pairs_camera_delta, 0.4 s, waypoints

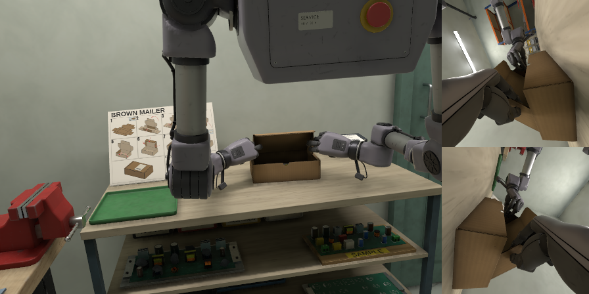R 324 4 1145, -34 -4 94, -91 -24 -34, 0, tips 11 38 123, 21 49 124, 5 54 124, -12 43 55, -28 40 50. L 119 20 1153, 41 -9 91, -83 36 42, 0, tips 11 -37 123, 20 -47 124, 5 -53 124, -12 -43 55, -28 -40 51. Base. Camera 1268, -8 -97 -25

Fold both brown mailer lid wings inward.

R: position x=+0 y=+9 z=-6 rotation rx=-1.0 ry=-1.0 rz=-1.8 thumb thumb_x=+10 thumb_y=+17 thumb_z=-6 index index_x=-1 index_y=-10 index_z=-5 middle middle_x=+0 middle_y=-8 middle_z=-4 ring ring_x=+0 ring_y=+0 ring_z=+0 little little_x=+0 little_y=+0 little_z=+0 | L: position x=-2 y=+9 z=-6 rotation rx=-0.8 ry=+1.1 rz=+1.9 thumb thumb_x=+11 thumb_y=-19 thumb_z=-7 index index_x=-1 index_y=+12 index_z=-6 middle middle_x=+0 middle_y=+5 middle_z=-2 ring ring_x=+0 ring_y=+1 ring_z=+0 little little_x=+0 little_y=+1 little_z=+1 | base forward=+0 left=+0 turn_left=+0.0
